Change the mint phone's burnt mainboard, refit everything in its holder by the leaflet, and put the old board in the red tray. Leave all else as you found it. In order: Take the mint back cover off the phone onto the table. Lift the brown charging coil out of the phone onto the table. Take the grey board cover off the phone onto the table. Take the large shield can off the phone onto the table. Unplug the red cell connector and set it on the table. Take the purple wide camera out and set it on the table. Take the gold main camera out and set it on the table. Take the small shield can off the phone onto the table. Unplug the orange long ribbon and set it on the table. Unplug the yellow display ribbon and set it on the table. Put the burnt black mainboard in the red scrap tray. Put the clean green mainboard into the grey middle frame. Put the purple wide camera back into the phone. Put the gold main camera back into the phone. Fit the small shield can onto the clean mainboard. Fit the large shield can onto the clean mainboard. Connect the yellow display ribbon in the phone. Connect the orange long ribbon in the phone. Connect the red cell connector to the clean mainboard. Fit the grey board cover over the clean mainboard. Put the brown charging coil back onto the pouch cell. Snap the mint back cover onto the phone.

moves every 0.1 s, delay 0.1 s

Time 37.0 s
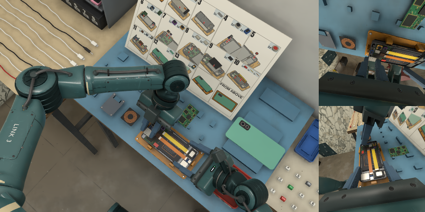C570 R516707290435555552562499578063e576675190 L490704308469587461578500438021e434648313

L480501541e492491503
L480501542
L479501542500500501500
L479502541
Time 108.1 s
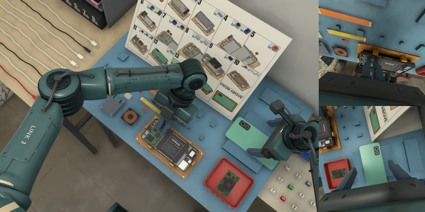C570 R569700300473594521562500578090e579646214 L502708308468586461579501438011e447648311

L500492500
L499489502500496500500
L497491506501489500500
L493495512501483500511e483495505
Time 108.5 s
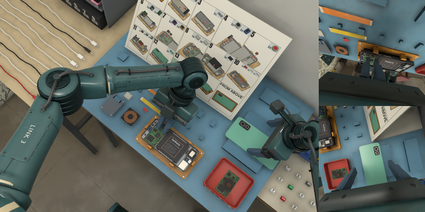C570 R569700300473594521562500579090e579646214 L502705309470587460581501442011e445647312

L489498517501482500500e480495505
L487500521502482500500
L487500523502482499500
L487500523501482499500
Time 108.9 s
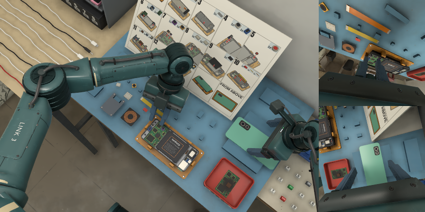C570 R569700301473594521562500579090e579646214 L498704315480587456592502462022e439646313

L487500523501482500500
L487500522501482500500
L487500523502482500500
L486501523502482500500
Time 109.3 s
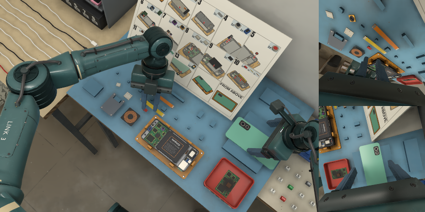C570 R569700301473594521562500579090e579646214 L491704326494588454600502491022e429645314

L487500523501482500500
L487500523501482500500
L487500523502482500500
L487501523502482500500
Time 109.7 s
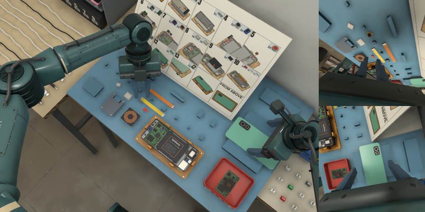C570 R569700301473594521562500578090e579646214 L485704335506589455598502517022e423645314

L488503522501482499500
L491507517501482499500e488500499
L495512510502482500500e486500498
L499512504502482500500
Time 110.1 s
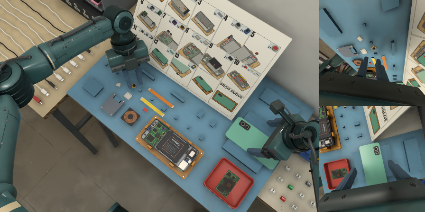C570 R569700301473594521562500578090e579646214 L481706344518590460590501543022e417645313

L500509502501482500500
L501505501501486500500
L500503500501493500500
hold
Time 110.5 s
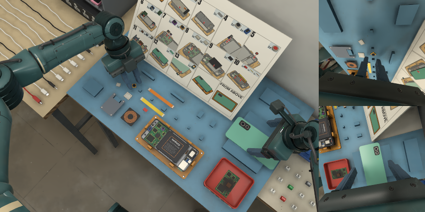C570 R569700301473594521562500579090e579646214 L481710344526591467579500561022e413646312

hold
hold
L501504500499502499497
L501508500499503499500
L501509500
